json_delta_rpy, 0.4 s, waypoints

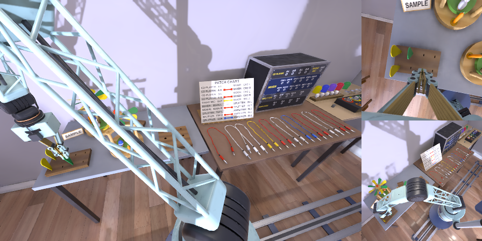R 797 169 109, -1 -2 -100, -55 -84 3, 1. Base. Camera 33 143 721, 48 -60 -64, -78 -62 0

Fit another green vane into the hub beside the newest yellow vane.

{"arm": {"position": {"x": -7.7, "y": -17.3, "z": 71.3}, "rotation": {"roll": -12.0, "pitch": 9.9, "yaw": 6.2}, "grip": 0.00}, "base": {"forward": -0.1, "left": 0.0, "turn_left": 0.0}}
